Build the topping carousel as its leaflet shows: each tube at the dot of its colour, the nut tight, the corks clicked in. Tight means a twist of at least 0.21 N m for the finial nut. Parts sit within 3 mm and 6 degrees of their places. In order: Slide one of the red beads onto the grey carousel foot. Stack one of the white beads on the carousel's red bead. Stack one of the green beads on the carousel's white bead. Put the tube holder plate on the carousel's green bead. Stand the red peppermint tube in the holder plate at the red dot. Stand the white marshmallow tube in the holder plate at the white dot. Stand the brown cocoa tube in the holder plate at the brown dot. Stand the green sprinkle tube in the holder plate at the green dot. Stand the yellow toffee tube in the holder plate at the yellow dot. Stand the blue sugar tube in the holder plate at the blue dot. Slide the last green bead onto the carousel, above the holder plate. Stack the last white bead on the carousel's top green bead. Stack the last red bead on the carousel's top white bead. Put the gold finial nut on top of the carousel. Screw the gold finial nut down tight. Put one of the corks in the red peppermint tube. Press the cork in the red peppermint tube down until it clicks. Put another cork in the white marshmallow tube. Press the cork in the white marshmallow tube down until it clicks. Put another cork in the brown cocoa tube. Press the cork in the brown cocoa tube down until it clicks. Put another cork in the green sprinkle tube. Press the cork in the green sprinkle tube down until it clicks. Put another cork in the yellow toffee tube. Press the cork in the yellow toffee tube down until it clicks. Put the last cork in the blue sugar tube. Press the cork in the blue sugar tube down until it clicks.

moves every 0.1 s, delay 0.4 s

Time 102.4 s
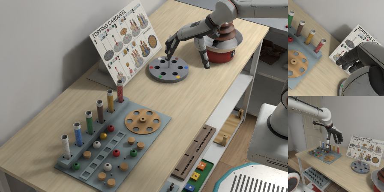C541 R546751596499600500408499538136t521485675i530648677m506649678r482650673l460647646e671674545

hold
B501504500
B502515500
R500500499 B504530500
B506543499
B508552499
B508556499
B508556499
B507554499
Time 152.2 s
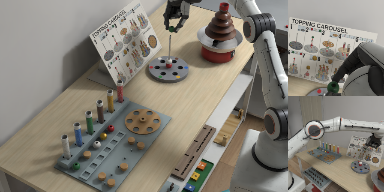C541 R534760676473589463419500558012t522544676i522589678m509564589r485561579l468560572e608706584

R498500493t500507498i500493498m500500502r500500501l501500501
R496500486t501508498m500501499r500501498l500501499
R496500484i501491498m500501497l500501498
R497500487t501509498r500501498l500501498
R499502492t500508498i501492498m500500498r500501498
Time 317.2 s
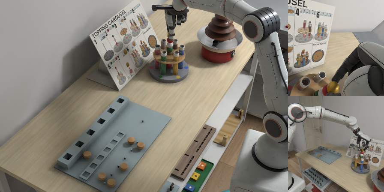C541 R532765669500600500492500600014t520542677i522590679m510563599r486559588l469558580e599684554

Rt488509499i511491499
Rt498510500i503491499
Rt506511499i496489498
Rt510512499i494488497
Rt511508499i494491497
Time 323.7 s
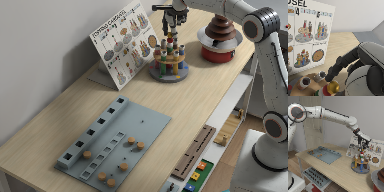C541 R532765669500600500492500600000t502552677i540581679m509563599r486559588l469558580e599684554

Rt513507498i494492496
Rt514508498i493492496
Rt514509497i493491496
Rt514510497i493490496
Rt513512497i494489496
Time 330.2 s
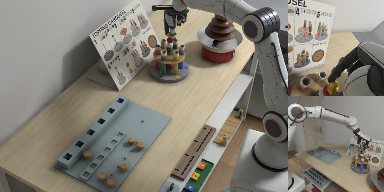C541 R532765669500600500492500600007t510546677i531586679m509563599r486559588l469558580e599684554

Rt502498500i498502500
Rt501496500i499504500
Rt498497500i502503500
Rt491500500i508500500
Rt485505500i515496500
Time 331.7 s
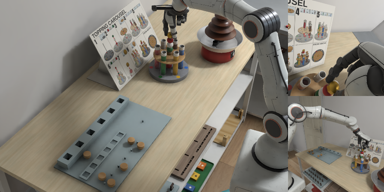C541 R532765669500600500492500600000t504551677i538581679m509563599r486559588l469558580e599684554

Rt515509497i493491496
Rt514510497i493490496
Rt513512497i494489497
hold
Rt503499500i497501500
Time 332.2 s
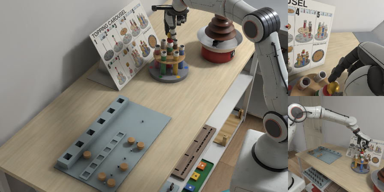C541 R532765669500600500492500600008t512546677i530586679m509563599r486559588l469558580e599684554

Rt501496499i499504499
Ri500504499
Rt495498500i506502500
Rt487502500i512498500
Rt483507500i516493500
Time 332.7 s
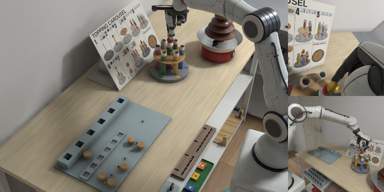C541 R532765669500600500492500600013t520542677i522590679m510563599r486559588l469558580e599684554

Rt486509500i513491500
Rt495510500i504491500
Rt505511499i497489498
Rt510512499i493488497
Rt511508500i494491498
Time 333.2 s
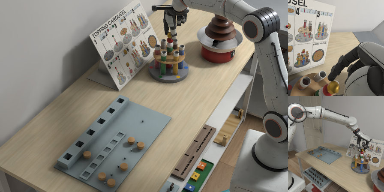C541 R532765669500600500492500600007t502546677i540586679m509563599r486559588l469558580e599684554

Ri495492497
Rt512507499i495492497
Rt513507498i494492496
Rt514507498i493492496
Rt514508497i493491496
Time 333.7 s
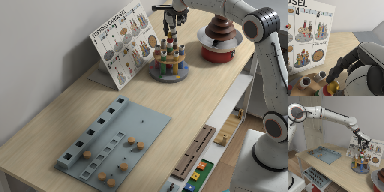C541 R532765669500600500492500600000t504551677i537582679m509563599r486559588l469558580e599684554

Rt514510497i493490496
Rt513511496i494489496
Rt511513496i496488496
Rt504500500i496500500
Rt502497500i499503500
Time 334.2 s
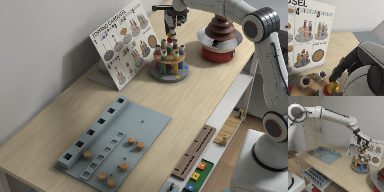C541 R532765669500600500492500600009t514545677i528587679m509563599r486559588l469558580e599684554

Rt501496500i500504500
Rt497497499i504503499
Rt489501500i509500500
Rt484506500i515495500
Rt484509500i514491500
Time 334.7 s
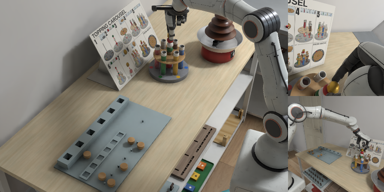C541 R532765669500600500492500600015t521541677i522591679m509563599r486559588l469558580e599684554

Rt492509500i508491500
Rt501510499i499490498
Rt508512499i494488497
Rt510512499i494488497
Rt511507500i495491498
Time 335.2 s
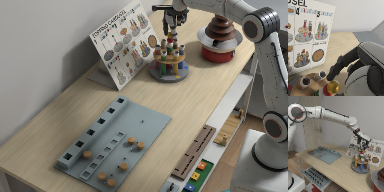C541 R532765669500600500492500600005t501548677i540584679m509563599r486559588l469558580e599684554

Rt512507499i495492497
Rt512507498i494492496
Rt513507498i493492496
Rt514508497i493492496
Rt514509497i492491496
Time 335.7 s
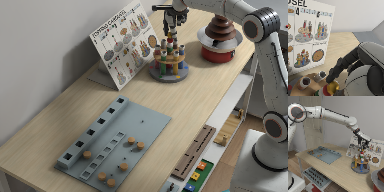C541 R532765669500600500492500600001t505550677i537582679m509563599r486559588l469558580e599684554

Rt513511497i493490496
Rt512512497i495488497
hold
Rt503499500i498501500
Rt501496499i499504499
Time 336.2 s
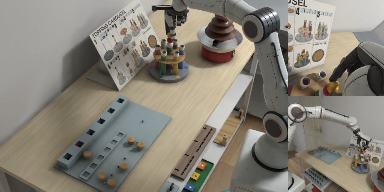C541 R532765669500600500492500600010t515544677i525588679m509563599r486559588l469558580e599684554

Rt499496499i501504499
Rt492499500i507501500
Rt486503500i514497500
Rt483508500i516492500
Rt489510500i511491500
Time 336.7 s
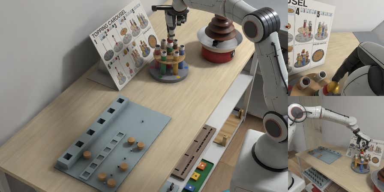C541 R532765669500600500492500600016t520541677i522592679m510563599r486559588l469558580e599684554

Rt497510500i502491499
Rt506511499i496489497
Rt510512499i494488497
Rt511507500i494491498
Rt511507499
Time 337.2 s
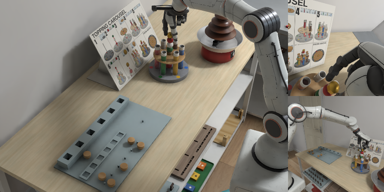C541 R532765669500600500492500600001t502550677i540582679m509563599r486559588l469558580e599684554

Rt512507499i494492497
Rt513507498i494492496
Rt514508498i493492496
Rt514509497i493491496
Rt514510497i493490496
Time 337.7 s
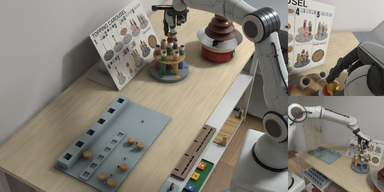C541 R532765669500600500492500600002t505549677i536582680m509563599r486559588l469558580e599684554

Rt513512496i494489496
Ri496488496
Rt504500499i497500499
Rt501497500i499503500
Rt500496500i500504500
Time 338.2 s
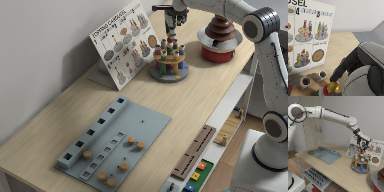C541 R532765669500600500492500600010t517544677i525588679m509563599r486559588l469558580e599684554

Rt495498500i504502500
R501499499t488501500i511499500
Rt484506500i516494500
Rt485509500i514491500
Rt494510499i506491499
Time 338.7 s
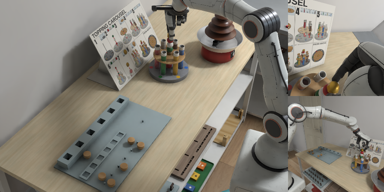C541 R532765669500600500492500600016t519540677i523592679m509563599r486559588l469558580e599684554

Rt503511499i498490498
Rt509512499i494488497
Rt511508500i494491498
Rt511507500
Rt512507499i495492497
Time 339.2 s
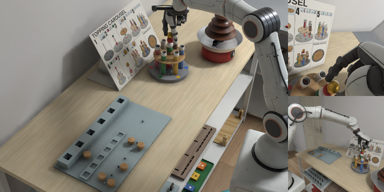C541 R532765669500600500492500600000t502551677i540581678m509563599r486559588l469558580e599684554

Rt512507498i494492496
Rt513507498i493492496
Rt514508497i492491496
Rt515509497i493490496
Rt514511497i494489496
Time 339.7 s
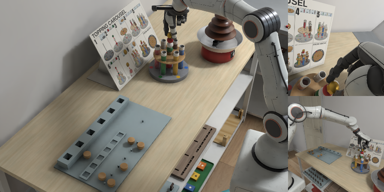C541 R532765669500600500492500600003t506549677i536583679m509563599r486559588l469558580e599684554

R500499498t512513496i496488496
Rt504500500i496500500
Rt502498500i498502500
Rt501496500i500504500
Rt498497499i502503499
